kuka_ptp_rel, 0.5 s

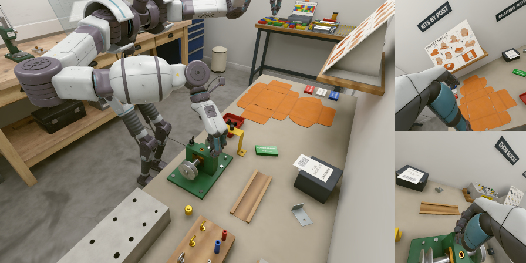R joints 99 73 -80 112 48 -84 85, 696 -473 135, 1 0 -100, 73 -68 1, 5, tips 22 45 152, 33 64 153, 9 77 156. L joints 110 43 -48 115 68 -111 57, 659 164 462, 0 0 -100, -100 0 0, 119, tips 22 14 152, 30 -130 154, 6 -130 154. Torso joints 481. Base. Camera 876 -1006 656, -32 71 -63, 91 42 0

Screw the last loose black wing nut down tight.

R: PTP_REL {A1 0.02, A2 -0.01, A3 0.07, A4 -0.04, A5 0.16, A6 -0.08, A7 -0.10}
R: GRIP(28.6)
R: SET_thumb({thumb_x -0.9, thumb_y -16.9, thumb_z 1.7})
R: SET_index({index_x 1.4, index_y 19.4, index_z 1.3})
R: SET_middle({middle_x 1.4, middle_y 10.6, middle_z -0.8})
